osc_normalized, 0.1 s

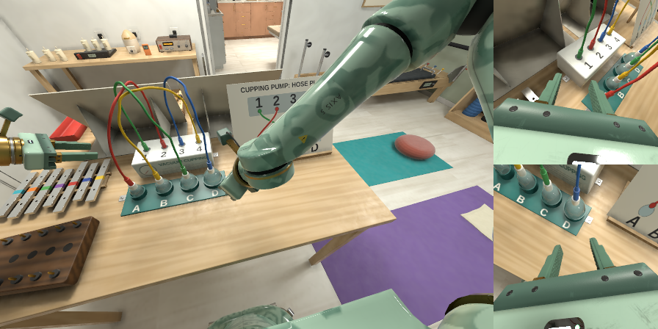R 455 -40 147, 49 22 -84, 64 -75 18, 50. L 644 363 167, 47 -66 -59, -81 -58 -1, 50. Base. Camera 186 -17 511, 65 -15 -75, -22 -97 0

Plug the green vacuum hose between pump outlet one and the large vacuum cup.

[-0.043, -0.092, 0.009, -0.039, 0.016, 0.030, 0.09, -0.029, 0.053, 0.029, 0.000, 0.000, 0.000, 0.08, 0.000, 0.000, 0.000]
